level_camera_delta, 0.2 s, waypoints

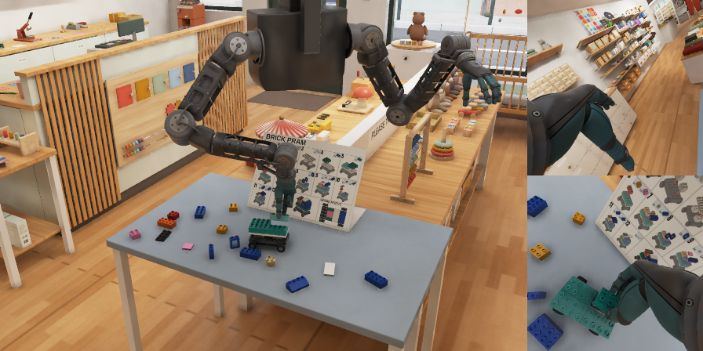R 38 856 1518, -12 91 -40, 18 42 89, 25, tips 15 24 124, 23 64 125, 7 64 125, -10 42 56. L 675 492 1581, 10 94 -33, -30 34 89, 96, tips 15 12 123, 21 -106 124, 4 -106 125, -13 -107 122. Base. Camera 959, -1 42 91, 100 2 0

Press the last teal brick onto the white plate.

R502506500501499499485t503534487i498483494m499482492r500499501 L500500500 B500500500
